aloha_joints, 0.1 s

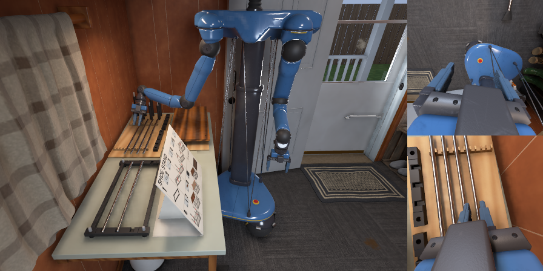R joints 92 18 86 36 -103 -102, 193 -678 862, 58 1 -82, 26 -95 18, 23. L joints 6 -32 115 0 -83 0, 232 231 713, 0 0 -100, 10 -100 0, 94. Torso joints 675. Base. Camera 1357 120 1549, -83 -24 -50, -28 96 -1
[0.101, -0.550, 2.000, -0.001, -1.453, -0.002, 1.00, 1.606, 0.313, 1.496, 0.634, -1.790, -1.781, 0.24, 0.675, 0.000, 0.000, 0.000]

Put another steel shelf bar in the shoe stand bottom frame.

[0.100, -0.549, 2.000, -0.001, -1.454, -0.001, 1.00, 1.592, 0.310, 1.474, 0.630, -1.762, -1.784, 0.24, 0.675, 0.000, 0.000, 0.000]
